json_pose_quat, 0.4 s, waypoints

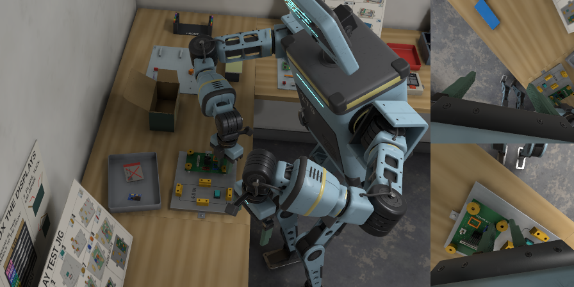R 395 -50 52, 0 0 -100, -36 93 0, 30. L 512 361 306, 0 0 -100, 17 -98 0, 110. Base. Camera 958 1077 1430, -30 -64 -71, -93 38 5
{"right": {"position": [0.395, -0.050, 0.052], "rotation": [0.001, -0.182, 0.983, 0.001], "gripper": 0.030}, "left": {"position": [0.512, 0.361, 0.306], "rotation": [0.002, 0.996, 0.087, -0.001], "gripper": 0.110}, "base": [0.000, 0.000, 0.000]}

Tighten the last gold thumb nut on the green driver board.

{"right": {"position": [0.395, -0.050, 0.053], "rotation": [-0.003, -0.551, 0.835, 0.000]}}
